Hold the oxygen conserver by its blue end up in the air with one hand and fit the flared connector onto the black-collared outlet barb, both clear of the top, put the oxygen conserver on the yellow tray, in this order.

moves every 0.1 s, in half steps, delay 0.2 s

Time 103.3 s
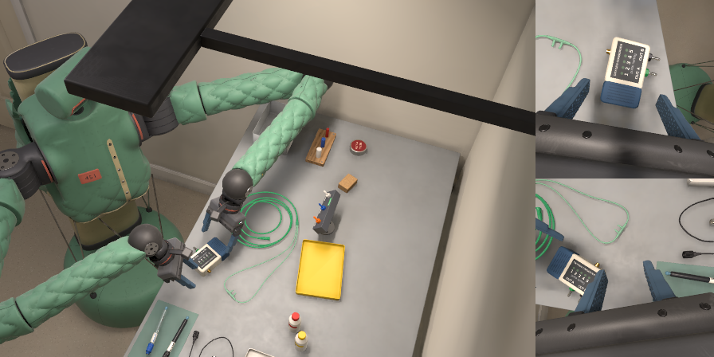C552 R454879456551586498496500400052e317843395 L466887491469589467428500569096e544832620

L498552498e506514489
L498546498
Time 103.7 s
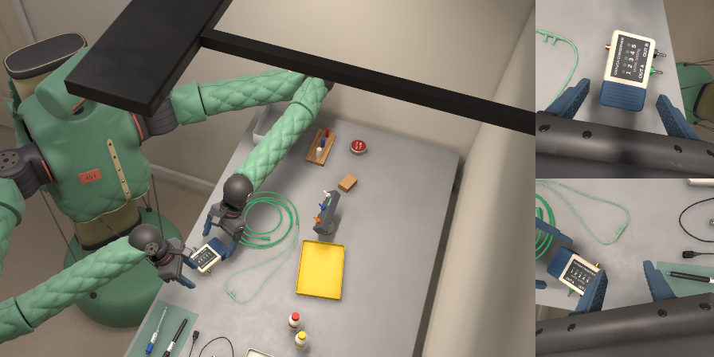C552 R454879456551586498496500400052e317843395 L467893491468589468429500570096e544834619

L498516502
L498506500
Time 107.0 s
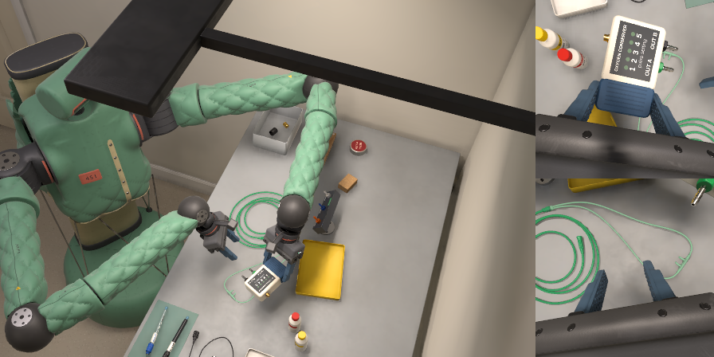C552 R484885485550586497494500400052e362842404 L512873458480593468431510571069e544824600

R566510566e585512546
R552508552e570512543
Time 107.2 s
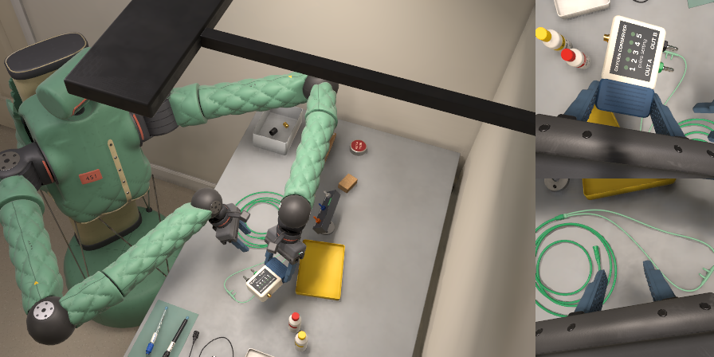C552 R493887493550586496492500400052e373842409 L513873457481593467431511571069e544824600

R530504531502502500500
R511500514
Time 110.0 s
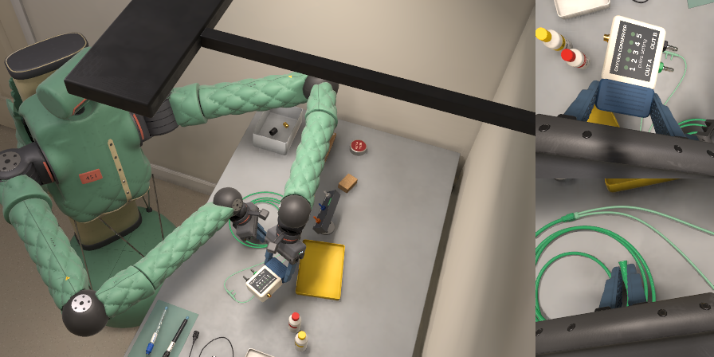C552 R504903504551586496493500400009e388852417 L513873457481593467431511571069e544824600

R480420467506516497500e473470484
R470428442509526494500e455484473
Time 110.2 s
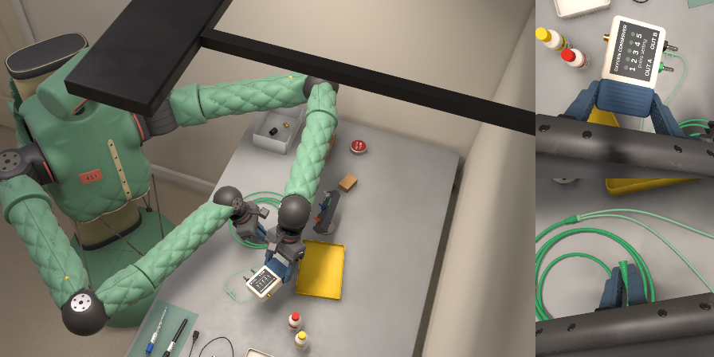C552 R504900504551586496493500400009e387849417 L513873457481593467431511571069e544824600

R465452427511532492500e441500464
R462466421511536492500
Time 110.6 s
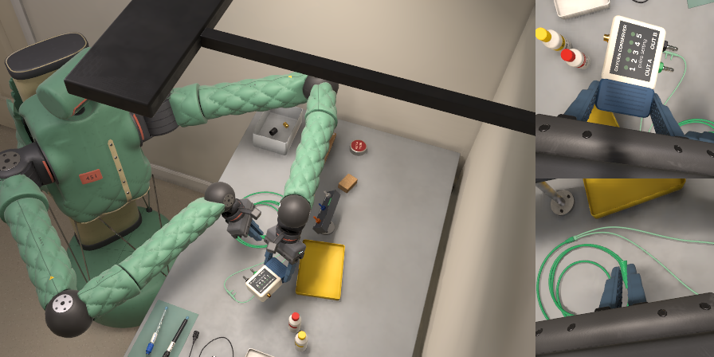C552 R499887494553585493477506403009e378844412 L512873457481593467431511571069e544824600

R460472422510536490500
R462472421511536492500
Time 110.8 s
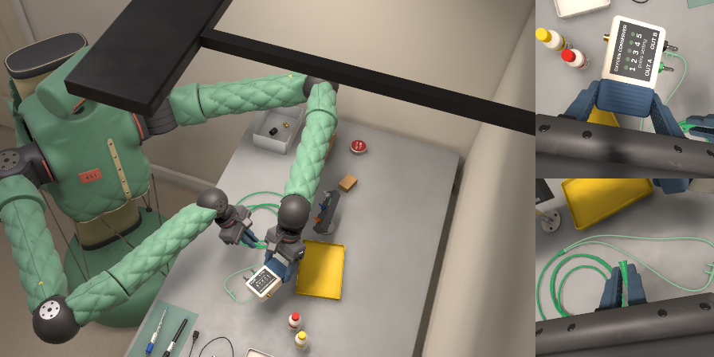C552 R496884485554583489464512408009e371844408 L512873457481593468431511571069e544823600

R460474424511536492500e441504478
R463476429511532492500
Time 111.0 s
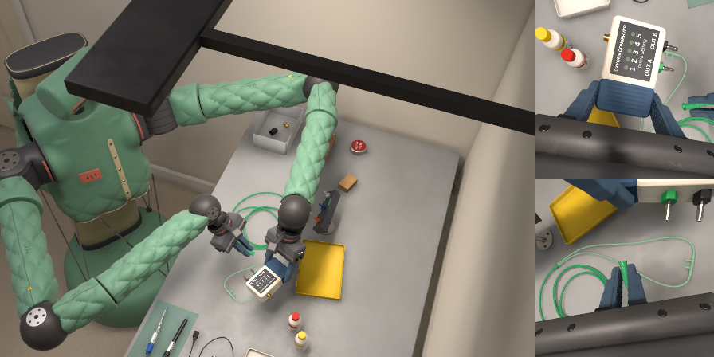C552 R492881477556582486452517414009e364845405 L513873457481593467431511571069e544823600

R472480446507526495500
R482484465506518497500
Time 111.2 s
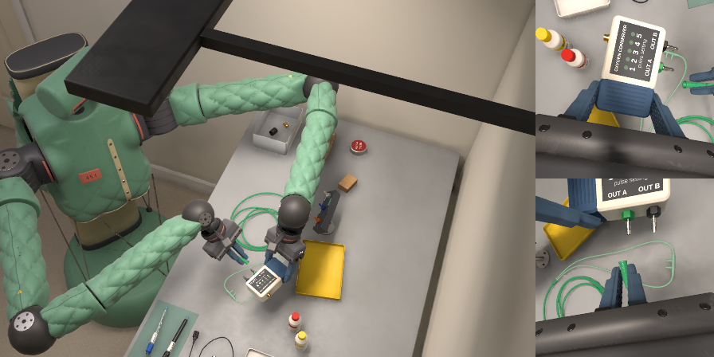C552 R488879468556581482442522422009e357845402 L512873457481593467431511571069e544824600

hold
hold
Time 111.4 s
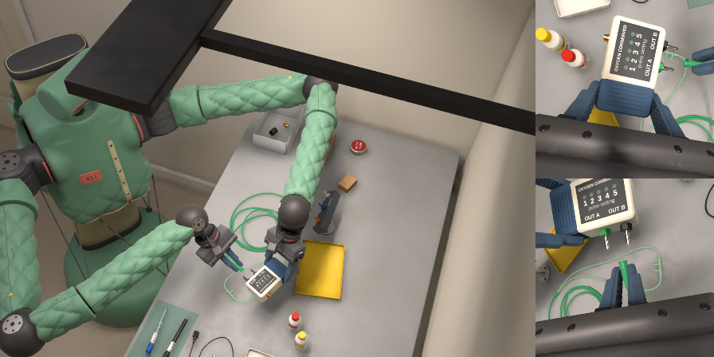C552 R485877462556580479435526428009e353846401 L512873457481593467431511571069e544824600

R498498500
hold
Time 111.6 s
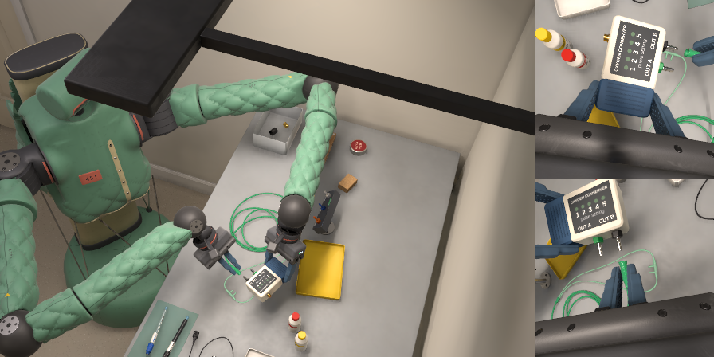C552 R484876460555580478433527431009e351846400 L513873457481593467431511571069e544824600

hold
hold
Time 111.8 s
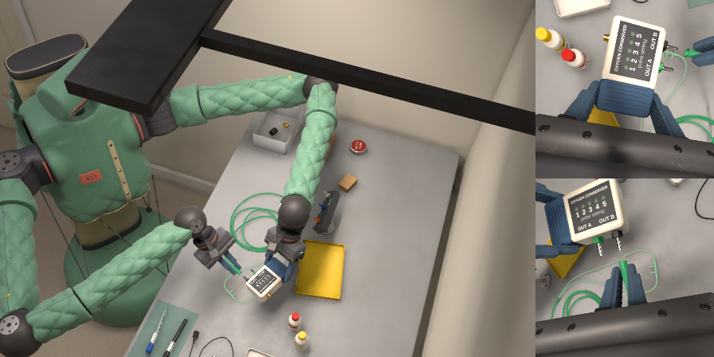C552 R484876460555580478433527431009e351846400 L513873457481593467431511571069e544824600

L496494503
hold
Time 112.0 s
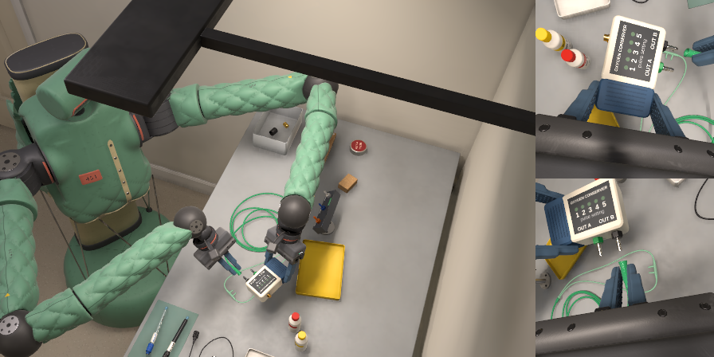C552 R484876460555580478433527431009e351846400 L512873457481593467431511571069e544824600

hold
hold
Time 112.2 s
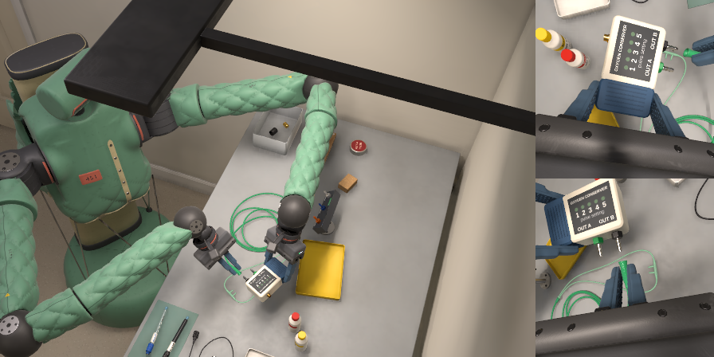C552 R484876460555580478433527431009e351846400 L512873457481593467431511571069e544824600

R501494496498500500500
R505492491496500501500
R507492491494500501500
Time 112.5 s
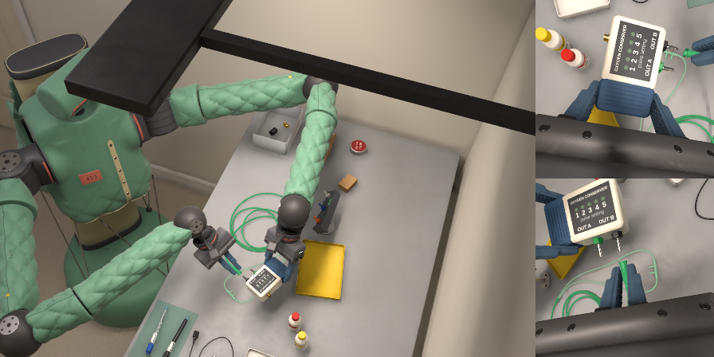C552 R484876460555580478433527431009e351846400 L512873458481593467431511571069e544824600

R507494491494500503500
R507494491496502503500
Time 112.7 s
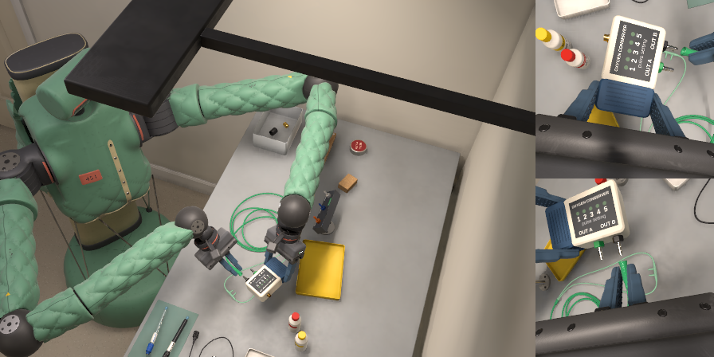C552 R485876459555580476433525430009e352845401 L512873457481593467431511571069e544824600

R508494490496502503500 L496494501500502500500
R510494488494500503500 L494496503500504500500
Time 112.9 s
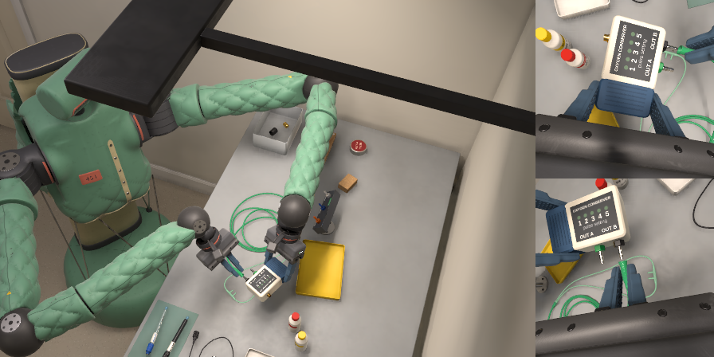C552 R486876458554581475432523430009e353844401 L512873458481593467431511571069e544824600

R510494488496500501500 L493496505500506502500
R512494486505500491500 L489496506502510502500
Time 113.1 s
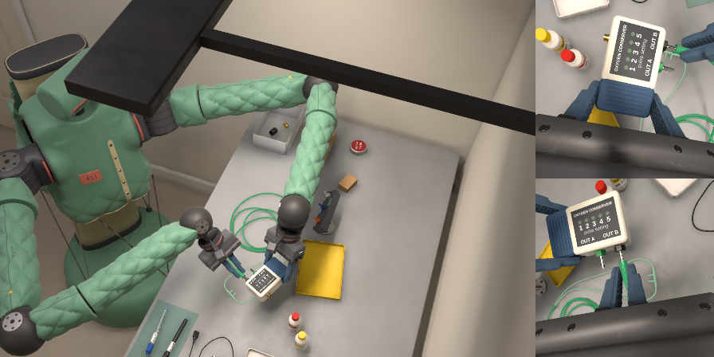C552 R487875457553581474432522430009e354843401 L512873457481593468431511572069e544824600

R509494484515498481500 L489496506504512501500
R509496482520498474500 L485498507505514503500
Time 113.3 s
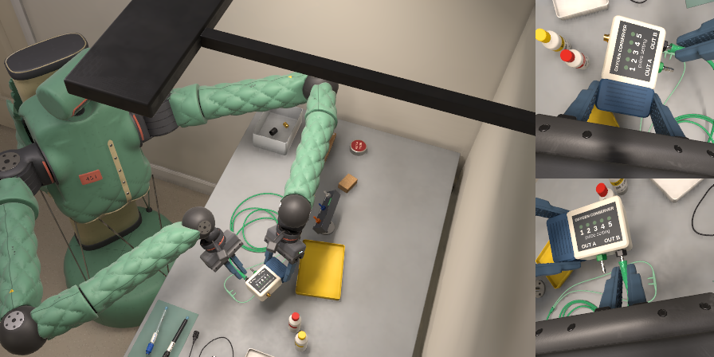C552 R488875456553581473432521430009e355843402 L512873458480592468432511572069e544824600

R508496486520498474500 L485498507505516503500
R508496490518498477500e468554489 Le503508483
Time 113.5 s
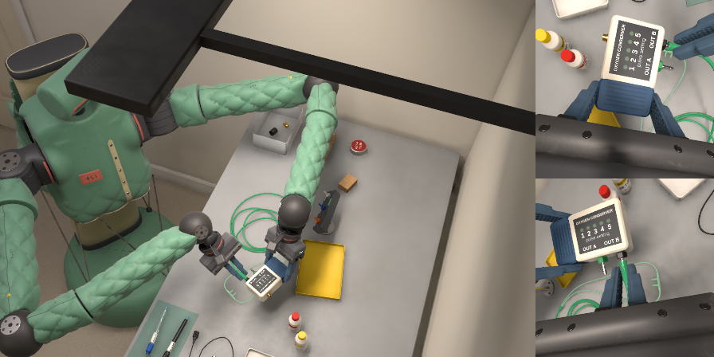C552 R489875455556580478434528431009e352846400 L513873458481593468432511573069e544824600

R507496493513500481500 L487498508
R507496493499502496500 L487498508503512504500
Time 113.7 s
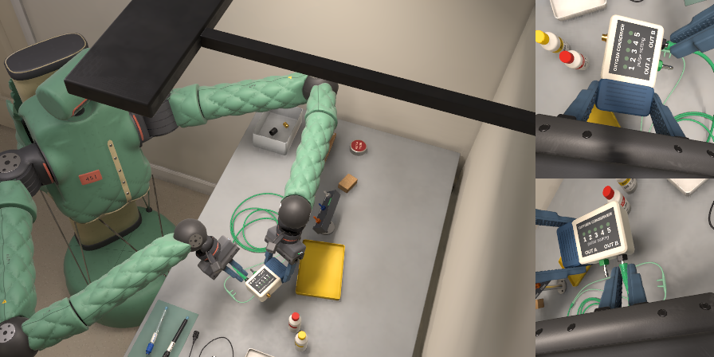C552 R489875454563576485437539433010e348852399 L512873458480593469433510574069e544824600

R507496493484504511500 L487498508503512504500
R507494493475504519500
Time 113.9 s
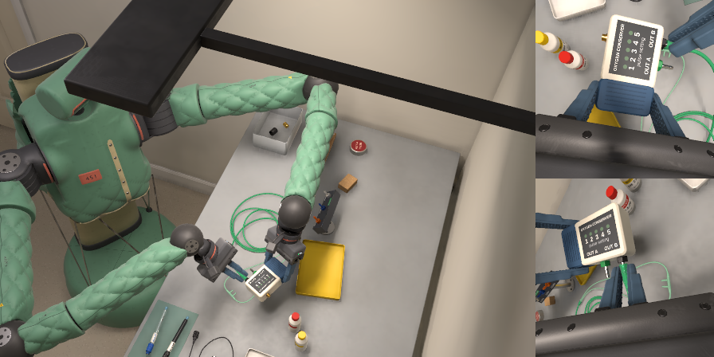C552 R489875454568573490440546435009e345856398 L512873458480593469434510574069e544824599

R505496493475504521500
R503496493478504516500 L487496506502508502500
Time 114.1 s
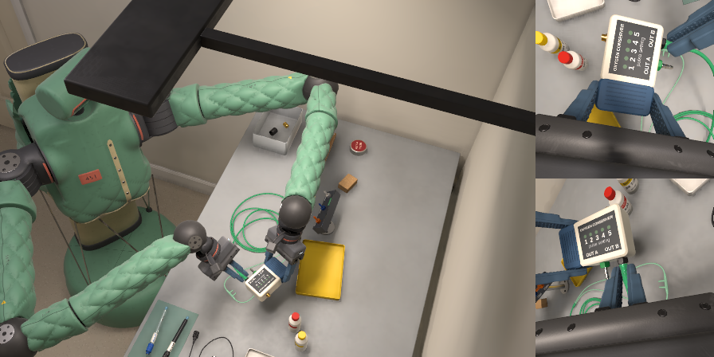C552 R490875454564575486438541433009e347853399 L512873458479593469434510575069e544825600

R503496493484504511500 L487496506502506502500e500498486
R499498496494502501500 L490496502500502502500
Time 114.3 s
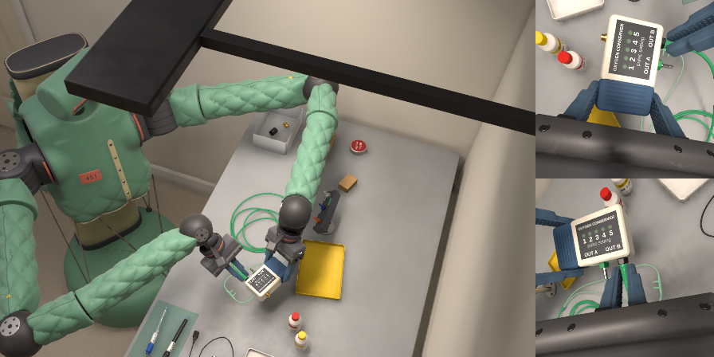C552 R490875454556580477433527430009e352847400 L512873458479593469435510575069e544825600

R496498501505500493500 L496496499500496500500
R495500505507498493500 L499496494498492500500
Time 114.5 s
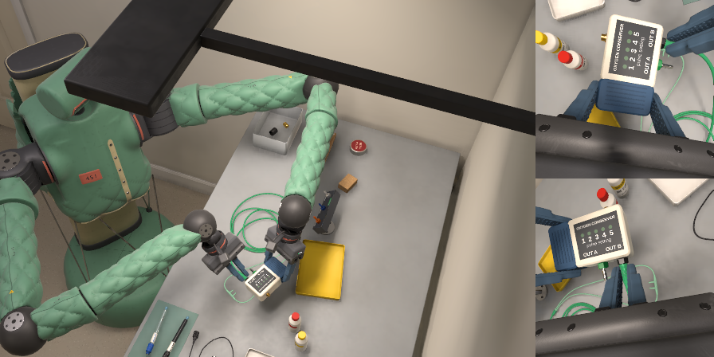C552 R490875454552581473432521430009e355844401 L512873458480593469434510574069e544824600

R495498507506498497500 L503496493496490501500
R495496509
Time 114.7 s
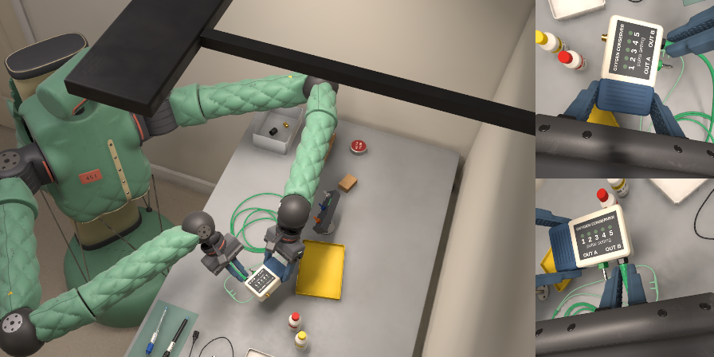C552 R489875454555580476433525431009e353845401 L512873458480593469433510573069e544824600

L504496497
hold
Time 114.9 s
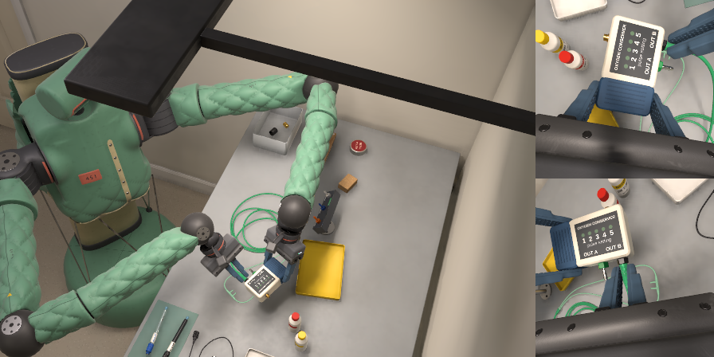C552 R489875454555580476433526431009e353846401 L512873457480593468432510573069e544824600

hold
R495496505 L500494498498494498500
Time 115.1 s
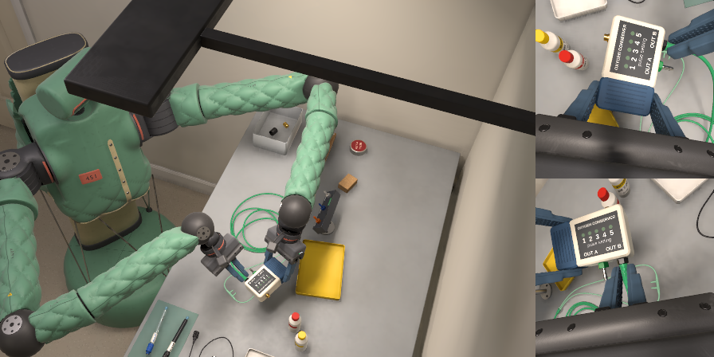C552 R489875454555580476433526431009e353846401 L512873458479592468432510573069e544824600

R497496505502498500527 L500494498500496498500
hold
hold
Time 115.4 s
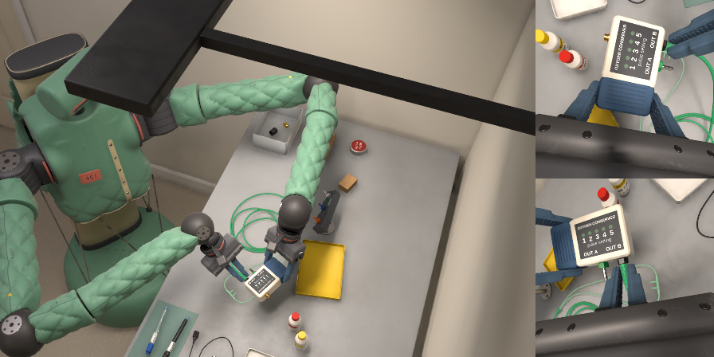C552 R489875454555580476433526431009e353846401 L512873458479592468432510573069e544824600

L498496500
hold
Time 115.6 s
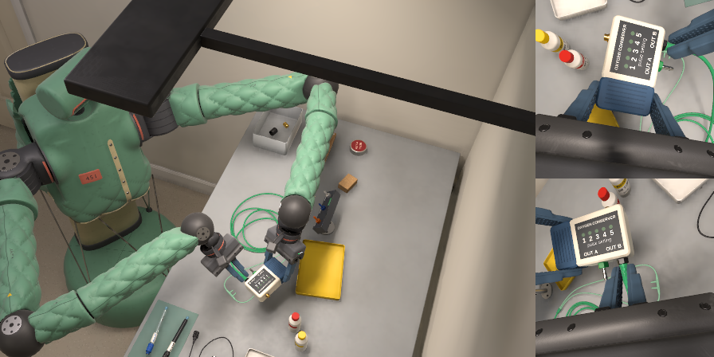C552 R489875454556580477433527431017e353846401 L512873457480593468432510573069e544824600

R496496501
R494494501
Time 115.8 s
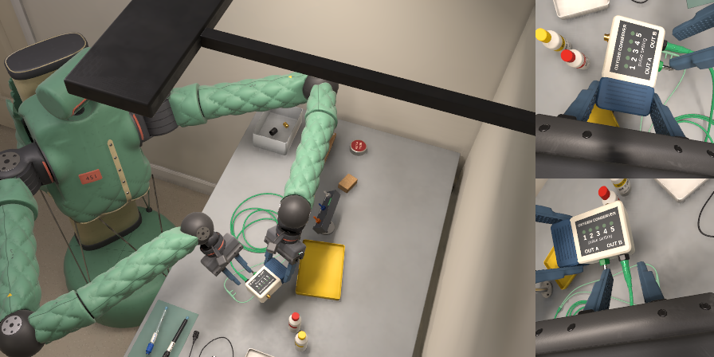C552 R489875454556580477433527430036e353846401 L512873457481593468431511572069e544824600

R487486506
R476474512e494488499
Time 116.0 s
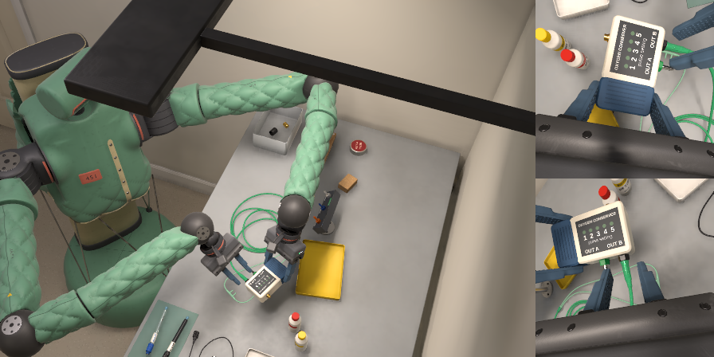C552 R489875454556580477433527430036e353846401 L512873457481593468431511572069e544824600

R462462513e481482495
R452454504500498500500e466480492 L498496502498502500500
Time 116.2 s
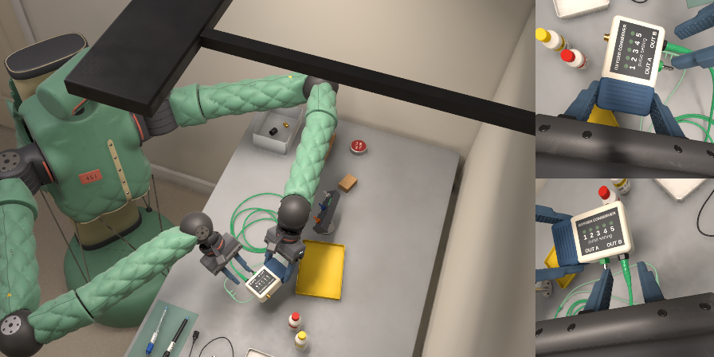C552 R488874455556580478433527430036e352846401 L512873457481593468431511572069e544824600

R450450480500494500500e451488488 L511498504498508502500
R454452459500492500500 L525502506501518504500
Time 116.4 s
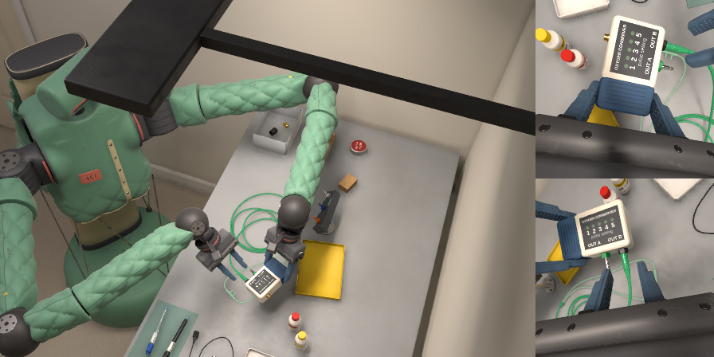C552 R485871456556580477433527430036e350843400 L512873457481593468431511572069e544824600

R464462456500492500500 L538506508503526504500
R471472464500494500500 L546510510501532506500
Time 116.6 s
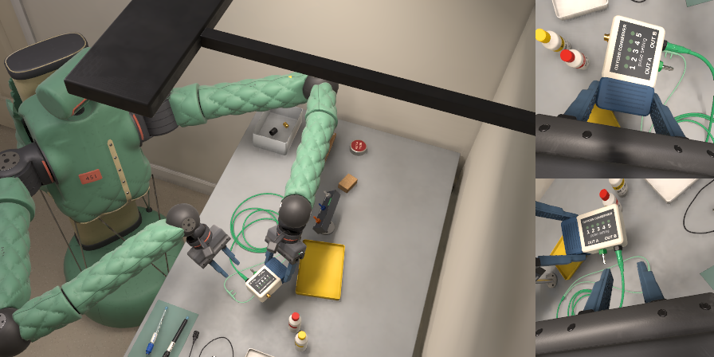C552 R480866455556580478435527429036e344840399 L513873458479592468433511573069e544825600

R485484482500496500500 L551508511501534506500e505522481
L553508515501536506500e504518475
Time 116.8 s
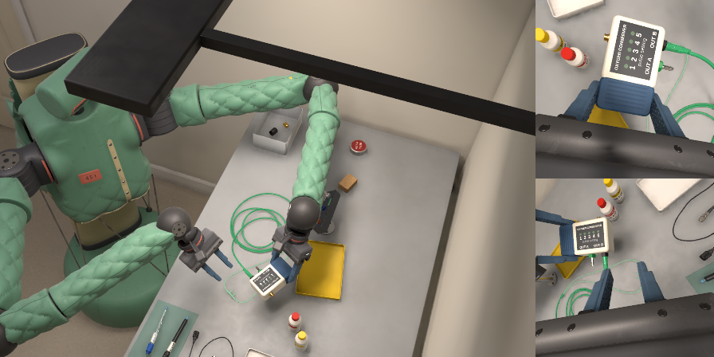C552 R476861450557580480437527427036e338840397 L518874459475592471440509580069e545827600

L551508513503536506500e503514471
L551508513503536506500e503516469
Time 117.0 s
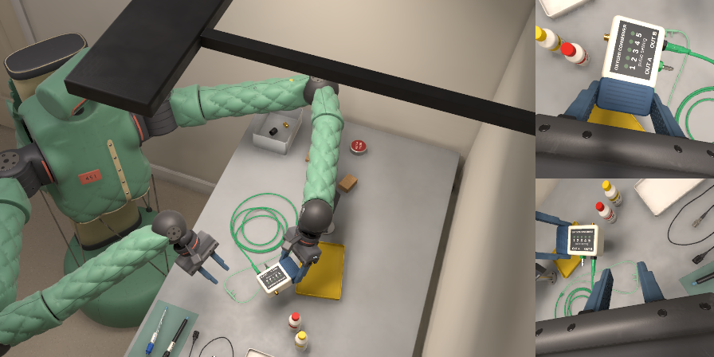C552 R474860447557580481438527426036e335840397 L523876460470592475450507586069e545829600

L553508513503536506500e503518461
L553510513501536506500e503518459
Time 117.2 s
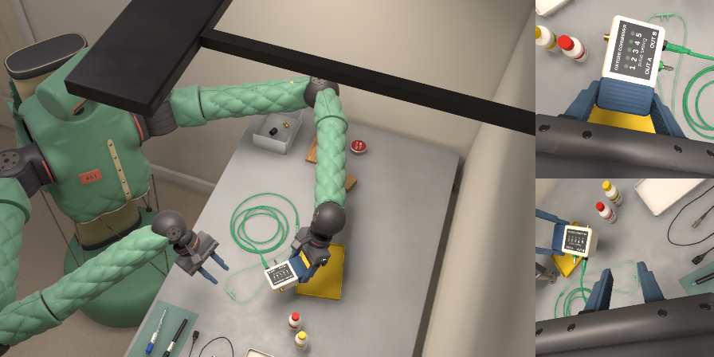C552 R474860447557580481438527426036e335840397 L528877461466592479459506591069e545830599

L553508513501536506500
L553506513503534506500
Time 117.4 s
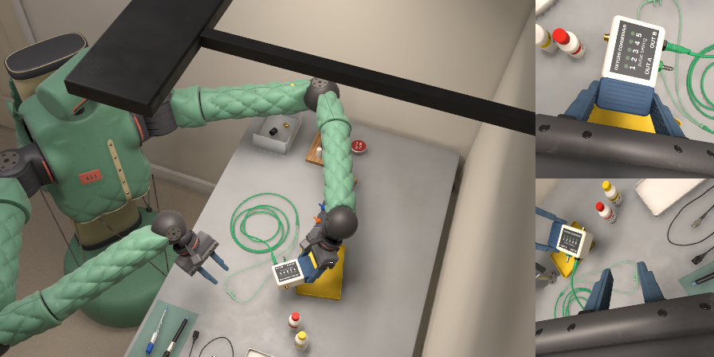C552 R474860447557580481438527426036e335840397 L535879463461591486475504597069e546832597

R496496501 L553506513503534506500
L551508513503534506500
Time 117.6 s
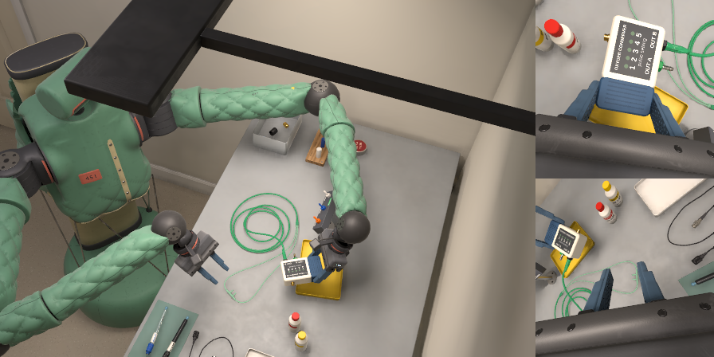C552 R474860447557580481438527426036e335840397 L541880464457590492488503599069e546833594

L543506513503530504500
L530502507500520502500
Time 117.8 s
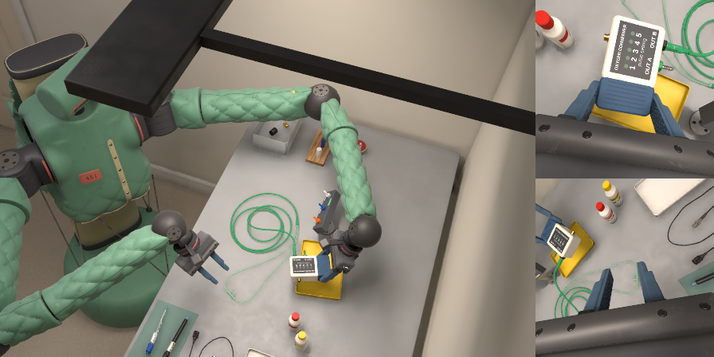C552 R474860447557580481438527426036e335840397 L547881465454589499501502600069e546834591

L515498505500510502500
Le498498476
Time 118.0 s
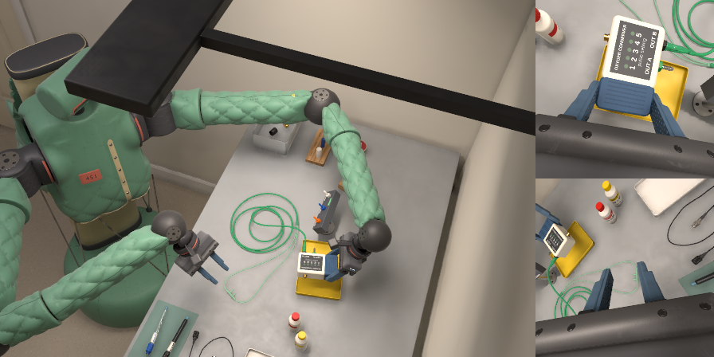C552 R474860447557580481438527426036e335840397 L552883467453588505513501599069e546835587

hold
hold
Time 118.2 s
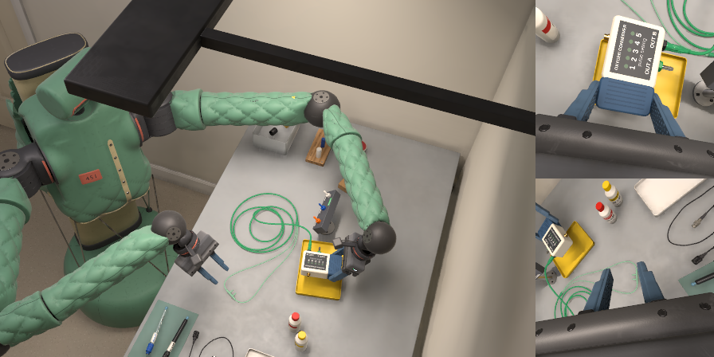C552 R474860447557580481438527426036e335840397 L554883467453588507516501599069e546836586

hold
L498530498502498500500
